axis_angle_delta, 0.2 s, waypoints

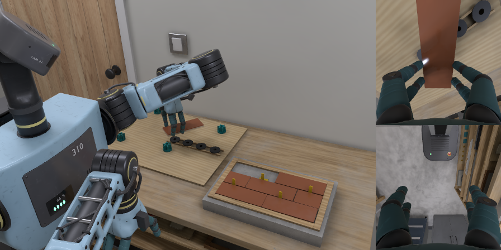R 284 -20 211, 0 0 -100, 0 100 0, 112, tips 19 -66 131, 19 66 131, -19 66 131, -19 -66 131. L 19 590 105, -1 0 -100, 79 -61 -1, 52, tips 19 33 131, 19 -35 131, -19 -35 131, -19 34 131. Base. Camera 676 -406 832, -44 73 -52, 88 47 -7

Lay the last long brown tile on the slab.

right position: 0.0 0.0 0.0; rotation: 0.96 0.27 0.06 0.1
left position: 11.7 -2.5 0.1; rotation: 0.00 -0.03 -1.00 19.5; gripper: 3.8; thumb: 0.0 -1.6 -0.3; index: 0.0 2.5 -0.6; middle: 0.0 2.5 -0.6; ring: 0.0 -2.3 -0.5
base: 0.0 0.0 0.0
